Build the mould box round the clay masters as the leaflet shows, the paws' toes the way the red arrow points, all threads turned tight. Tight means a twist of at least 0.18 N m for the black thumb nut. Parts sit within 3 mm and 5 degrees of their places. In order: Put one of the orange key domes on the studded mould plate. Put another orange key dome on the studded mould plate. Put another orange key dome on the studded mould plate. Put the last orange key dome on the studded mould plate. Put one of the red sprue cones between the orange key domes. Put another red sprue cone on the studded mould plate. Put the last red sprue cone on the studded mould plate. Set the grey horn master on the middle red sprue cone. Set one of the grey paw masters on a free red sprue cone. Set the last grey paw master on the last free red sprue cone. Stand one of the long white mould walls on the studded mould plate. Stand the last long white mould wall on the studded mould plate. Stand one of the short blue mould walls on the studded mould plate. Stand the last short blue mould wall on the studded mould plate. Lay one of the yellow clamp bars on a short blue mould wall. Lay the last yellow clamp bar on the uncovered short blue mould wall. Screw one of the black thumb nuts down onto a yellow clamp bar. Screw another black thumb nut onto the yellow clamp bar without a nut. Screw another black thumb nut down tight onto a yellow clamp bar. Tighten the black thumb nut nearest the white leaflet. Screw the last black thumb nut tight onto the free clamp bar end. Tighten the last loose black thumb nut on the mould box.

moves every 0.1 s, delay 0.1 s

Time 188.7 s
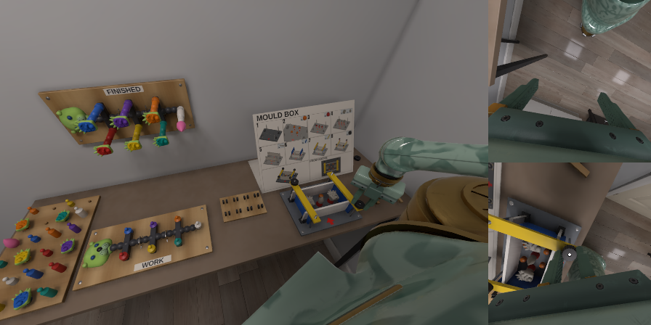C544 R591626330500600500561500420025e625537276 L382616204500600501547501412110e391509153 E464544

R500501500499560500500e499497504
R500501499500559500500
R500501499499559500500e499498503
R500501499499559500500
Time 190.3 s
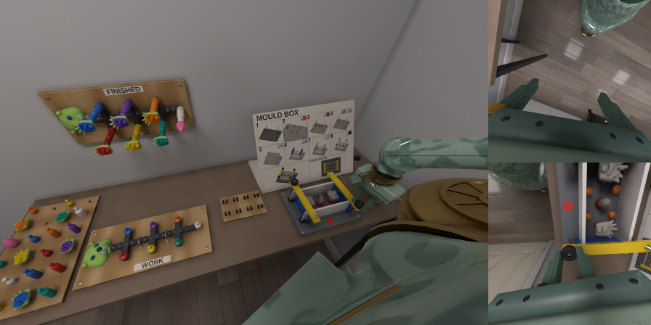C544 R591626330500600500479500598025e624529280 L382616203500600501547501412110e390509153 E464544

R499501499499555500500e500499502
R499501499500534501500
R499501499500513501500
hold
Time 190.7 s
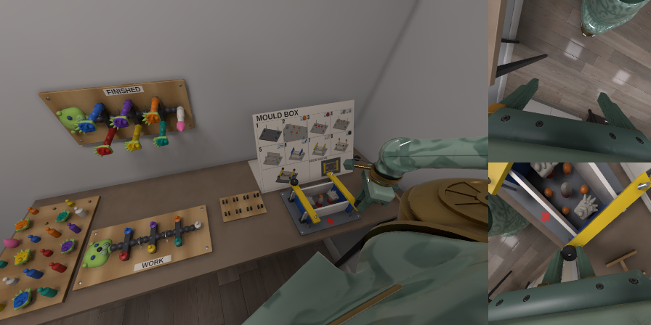C544 R591626330500600500532500595025e623529281 L382616204500600501547501412110e390510153 E464544

hold
R500500500500500500500
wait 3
R499500500500474500511
R499501499500449500500e500504500
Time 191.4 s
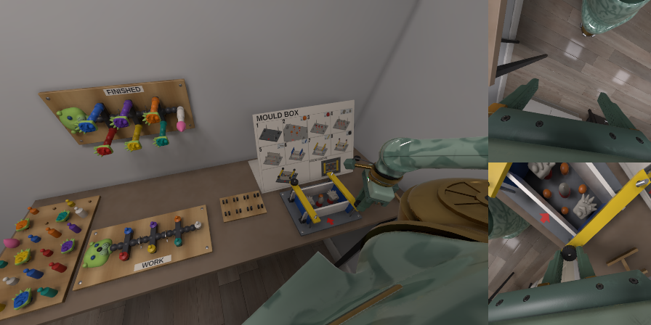C544 R591626330500600500533500594025e624529281 L382616204500600501547501412110e390510153 E464544

R499501499500441500500
R500500500500440500500e501505498
R500499500500440499500
R500500500500441499500e501505498
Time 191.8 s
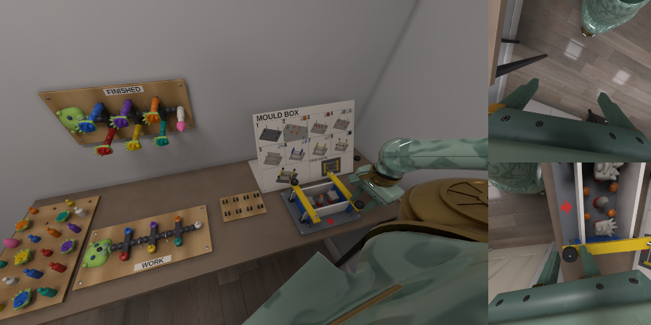C544 R591626329500600500453500588036e624530280 L382616204500600501547501412110e390509153 E464544

R500500500500441500500
R500500500500440500500e501503498
R500499500500440500500e501504498
R500499500500441500500e501506497
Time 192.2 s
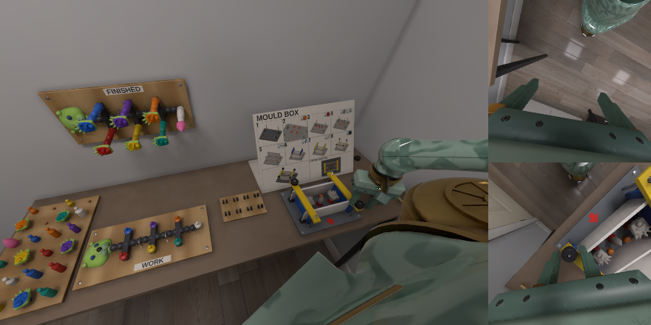C544 R591626330500600500400500507036e624532279 L382616204500600501547501412110e390510153 E464544

R500500499500441500500
R500500499500440500500e501503497
R501500500501440500500
R501500500501441500500e501505496
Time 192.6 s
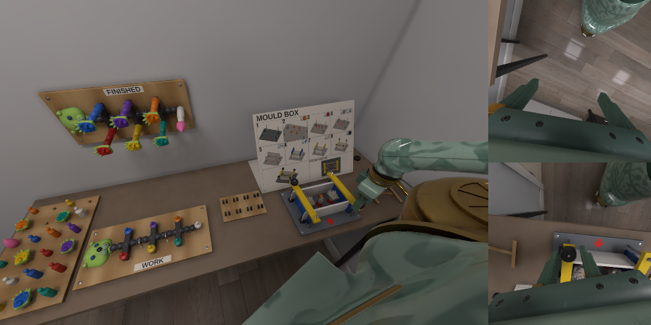C544 R591626329500600500432500427036e625533278 L382616204500600501547501412110e390510153 E464544

R500500500500441499500
R500499500500440499500e501506497
R500499500500440500500
R500500500500441500500e501504497
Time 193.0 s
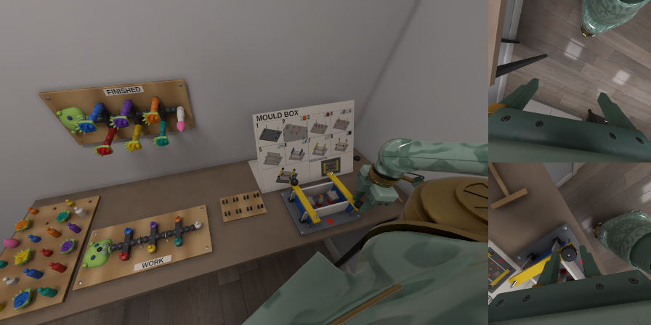C544 R591626329500600500515500401036e625535277 L382616204500600501547501412110e390510153 E464544

R500500500500441500500
R500500500500440500500e501504497
R500500500500440500500
R501499499501441500500e501505495
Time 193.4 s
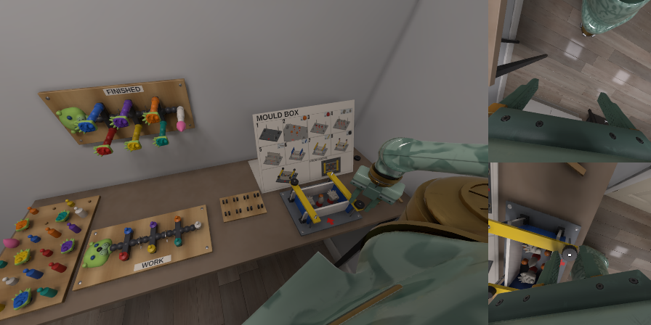C544 R591626329500600500587500450036e625537276 L382616203500600501547501412110e391509153 E464544

R501499500501441500500e501507495
R500500500500448500464
R500500500500490500500e500500500
R499500500500535500500
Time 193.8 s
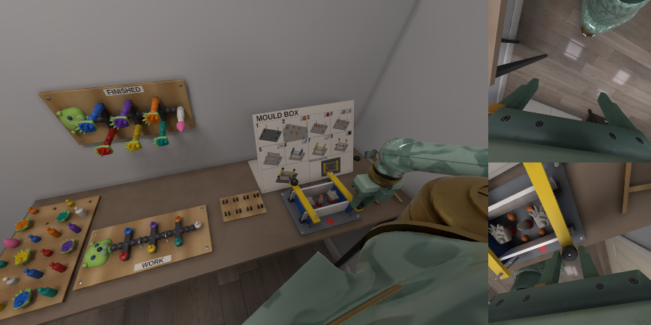C544 R591626330500600500597500523025e625539275 L382616204500600501547501412110e390510153 E464544

R499500500500556500500e499496504
R500500500499560500500e500498502
R500500500499560500500
R500500500500559500500e499496503
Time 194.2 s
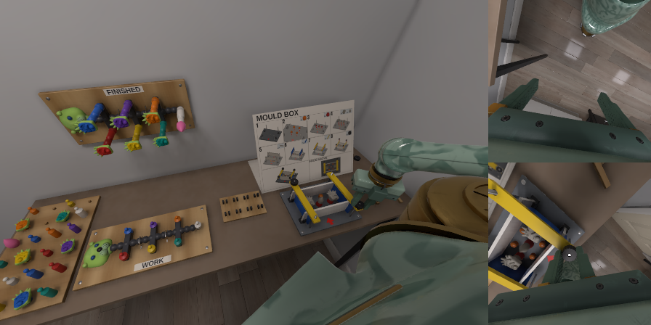C544 R591626330500600500589500455025e625537276 L382616204500600501547501412110e390510153 E464544

R500500500500559500500
R500500500500560500500e499496503
R500500499500560500500e500498500
R500500499500560500500
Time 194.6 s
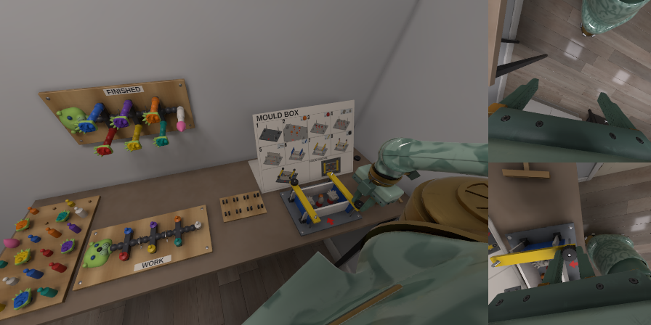C544 R591626330500600500521500402025e625535277 L382616204500600501547501412110e390510153 E464544

R500500499500560500500e499495503
R500500499499559501500
R500500499499559501500e499496503
R500500498499560500500e500500500
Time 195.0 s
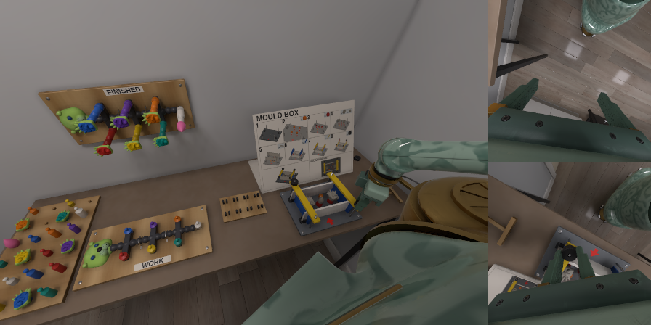C544 R591626330500600500428500430025e624533279 L382616204500600501547501412110e390510153 E464544

R500501498499560500500
R500501498499560501500e499496503
R499501498499560501500
R499501498499559501500e499496503
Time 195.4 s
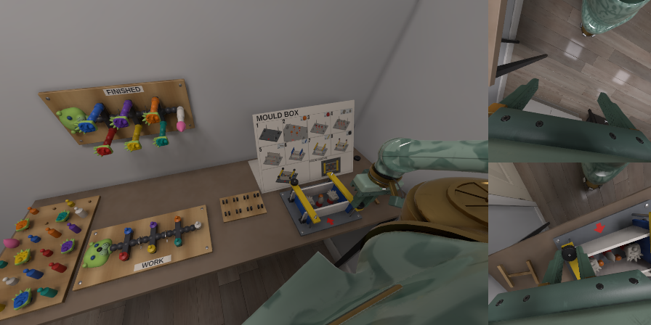C544 R591627330500600500401500513025e624531280 L382616204500600501547501412110e390510153 E464544

R499501498499559501500e499499502
R499501498499560501500
R499501498500560501500e499497502
R499501498500560501500
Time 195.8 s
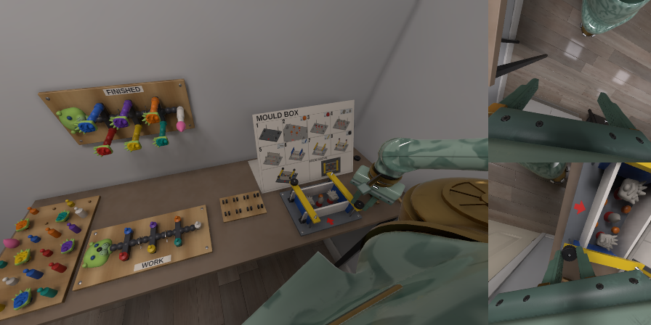C544 R591626330500600500448500585025e624530281 L382616204500600501547501412110e390510153 E464544

R499501498499560501500e499498502
R498501499499555501500
R498501499500535501500
hold
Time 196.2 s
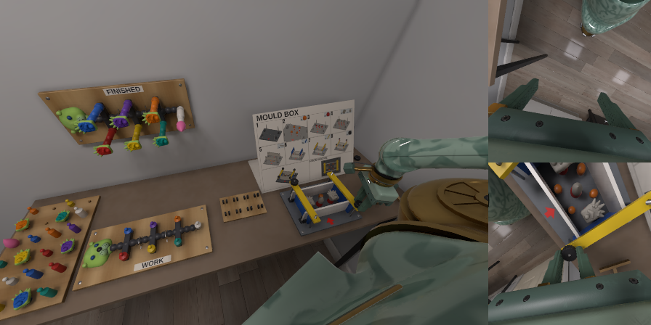C544 R591626330500600500521500598025e623528281 L382616203500600501547501412110e390509153 E464544

hold
hold
R500500500500500500500
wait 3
R499500500500475500512
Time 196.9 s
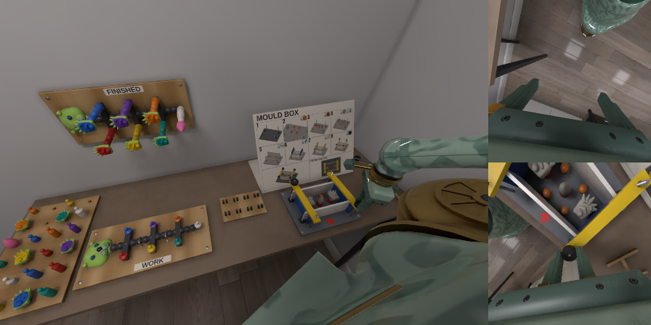C544 R591626330500600500532500595025e623528282 L382616204500600501547501412110e390509153 E464544

R498501499500450500500e501504499
R498501499500441500500
R500500500500440500500e501504498
R501499500500440500500
